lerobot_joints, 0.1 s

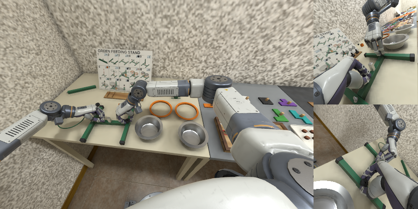R joints 78 29 -91 93 90 -50 -19, 522 10 895, 0 -3 -100, 17 99 -3, 19, tips 15 27 124, 24 60 125, 6 63 126, -10 40 60, -21 40 54. L joints 64 45 -75 74 129 -56 -56, 581 146 888, -16 -38 -91, -38 87 -29, 0, tips 15 -44 123, 24 -50 125, 6 -50 123, -10 -43 56, -22 -42 51. Torso joints 691. Base. Head -20 46. Camera 123 -28 1403, 65 -23 -72, -34 -94 0
{"right_j1.pos": 78.3, "right_j2.pos": 28.6, "right_j3.pos": -90.9, "right_j4.pos": 93.4, "right_j5.pos": 90.2, "right_j6.pos": -50.4, "right_j7.pos": -19.5, "right_grip.pos": 20, "right_thumb_x.pos": 14.8, "right_thumb_y.pos": 27.0, "right_thumb_z.pos": 124.1, "right_index_x.pos": 24.1, "right_index_y.pos": 59.8, "right_index_z.pos": 125.3, "right_middle_x.pos": 5.9, "right_middle_y.pos": 62.6, "right_middle_z.pos": 125.6, "right_ring_x.pos": -10.0, "right_ring_y.pos": 40.1, "right_ring_z.pos": 59.9, "right_little_x.pos": -21.1, "right_little_y.pos": 39.9, "right_little_z.pos": 54.3, "left_j1.pos": 63.9, "left_j2.pos": 44.6, "left_j3.pos": -75.2, "left_j4.pos": 74.3, "left_j5.pos": 128.7, "left_j6.pos": -55.8, "left_j7.pos": -56.4, "left_grip.pos": 0, "left_thumb_x.pos": 15.4, "left_thumb_y.pos": -44.0, "left_thumb_z.pos": 123.2, "left_index_x.pos": 24.2, "left_index_y.pos": -50.2, "left_index_z.pos": 125.4, "left_middle_x.pos": 6.4, "left_middle_y.pos": -50.4, "left_middle_z.pos": 123.5, "left_ring_x.pos": -9.8, "left_ring_y.pos": -43.0, "left_ring_z.pos": 56.3, "left_little_x.pos": -22.0, "left_little_y.pos": -41.7, "left_little_z.pos": 51.3, "t1.pos": 690.5, "forward.pos": 0.0, "left.pos": 0.0, "turn_left.pos": 0.0, "pan.pos": -19.8, "tilt.pos": 46.2}

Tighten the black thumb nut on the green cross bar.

{"right_j1.pos": 78.1, "right_j2.pos": 30.1, "right_j3.pos": -92.1, "right_j4.pos": 100.4, "right_j5.pos": 70.1, "right_j6.pos": -49.4, "right_j7.pos": 13.0, "right_grip.pos": 4, "right_thumb_x.pos": 16.5, "right_thumb_y.pos": 36.9, "right_thumb_z.pos": 122.0, "right_index_x.pos": 22.9, "right_index_y.pos": 54.2, "right_index_z.pos": 123.2, "right_middle_x.pos": 5.6, "right_middle_y.pos": 54.7, "right_middle_z.pos": 122.6, "right_ring_x.pos": -10.0, "right_ring_y.pos": 40.6, "right_ring_z.pos": 58.1, "right_little_x.pos": -21.0, "right_little_y.pos": 39.8, "right_little_z.pos": 53.3, "left_j1.pos": 63.4, "left_j2.pos": 44.2, "left_j3.pos": -75.6, "left_j4.pos": 73.3, "left_j5.pos": 128.5, "left_j6.pos": -56.0, "left_j7.pos": -56.8, "left_grip.pos": 0, "left_thumb_x.pos": 15.9, "left_thumb_y.pos": -52.8, "left_thumb_z.pos": 119.9, "left_index_x.pos": 21.7, "left_index_y.pos": -44.4, "left_index_z.pos": 122.6, "left_middle_x.pos": 5.9, "left_middle_y.pos": -46.0, "left_middle_z.pos": 122.5, "left_ring_x.pos": -9.9, "left_ring_y.pos": -43.1, "left_ring_z.pos": 56.0, "left_little_x.pos": -21.7, "left_little_y.pos": -41.7, "left_little_z.pos": 51.2, "t1.pos": 690.8, "forward.pos": 0.0, "left.pos": 0.0, "turn_left.pos": 0.0, "pan.pos": -19.8, "tilt.pos": 46.2}
